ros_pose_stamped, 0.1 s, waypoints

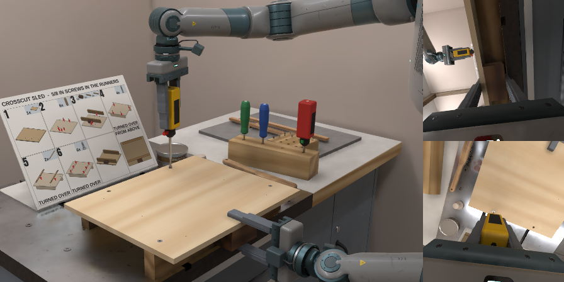R 678 -280 202, -2 1 -100, 29 96 0, 42. L 464 -29 42, 85 -53 0, 0 0 -100, 60. Base. Camera 310 1064 624, 18 -93 -32, -98 -19 1
right_pose: {position: {x: 0.6783, y: -0.2799, z: 0.2020}, orientation: {x: -0.145, y: -0.989, z: -0.002, w: 0.011}}
right_gripper: {position: 0.0417}
left_pose: {position: {x: 0.4642, y: -0.0287, z: 0.0421}, orientation: {x: -0.343, y: 0.618, z: -0.618, w: 0.344}}
left_gripper: {position: 0.0596}
base: {forward: 0.0000, left: 0.0000, turn_left: 0.000}

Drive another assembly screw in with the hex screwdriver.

right_pose: {position: {x: 0.6764, y: -0.2821, z: 0.1911}, orientation: {x: -0.159, y: -0.987, z: -0.001, w: 0.012}}
right_gripper: {position: 0.0317}
left_pose: {position: {x: 0.4639, y: -0.0290, z: 0.0421}, orientation: {x: -0.345, y: 0.622, z: -0.614, w: 0.341}}
left_gripper: {position: 0.0201}
base: {forward: 0.0001, left: -0.0003, turn_left: 0.000}
